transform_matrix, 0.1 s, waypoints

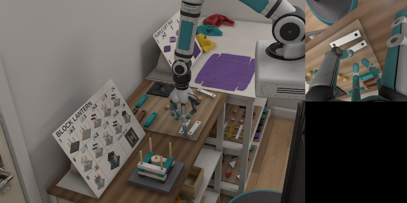R 456 -16 85, 0 1 -100, 100 -7 0, 30, tips 0 -23 146, 113 -36 129, 14 19 147, -14 18 146, -109 -35 133. Base. Camera 230 1394 1074, 21 -82 -54, -98 -22 -5
matrix: 0.075 0.997 0.000 0.456 0.997 -0.075 0.007 -0.016 0.007 0.000 -1.000 0.085; gripper: 0.030; thumb: 0.000 -0.023 0.146; index: 0.113 -0.036 0.129; middle: 0.014 0.019 0.147; ring: -0.014 0.018 0.146; little: -0.109 -0.035 0.133
base: 0.000 0.000 0.000

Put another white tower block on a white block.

matrix: 0.166 0.986 0.002 0.443 0.986 -0.166 -0.004 -0.061 -0.004 0.003 -1.000 0.066; gripper: 0.032; index: 0.112 -0.036 0.130; ring: -0.014 0.019 0.147; little: -0.113 -0.037 0.129
